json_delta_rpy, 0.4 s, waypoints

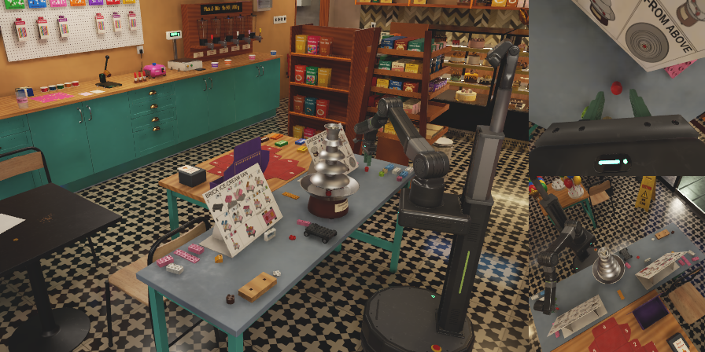R 373 -632 60, 0 0 -100, 42 -91 0, 46. Base. Camera 239 1969 1093, 27 -87 -41, -96 -29 0

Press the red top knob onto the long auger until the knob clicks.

{"arm": {"position": {"x": -0.7, "y": -0.4, "z": -36.2}, "rotation": {"roll": 0.0, "pitch": 0.0, "yaw": 0.1}}}
